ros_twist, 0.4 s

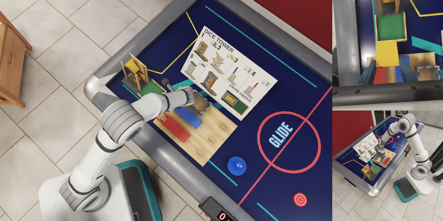R 347 -430 925, 33 20 -92, 50 -87 -1, 48. Base. Camera -57 -289 2103, 29 -10 -95, -31 -95 0

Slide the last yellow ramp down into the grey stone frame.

twist: {linear: {x: 0.193, y: 0.072, z: 0.060}, angular: {x: -0.14, y: 0.25, z: 0.00}}
gripper: {position: 0.044}
cmd_vel: {linear: {x: 0.000, y: 0.000}, angular: {z: 0.000}}
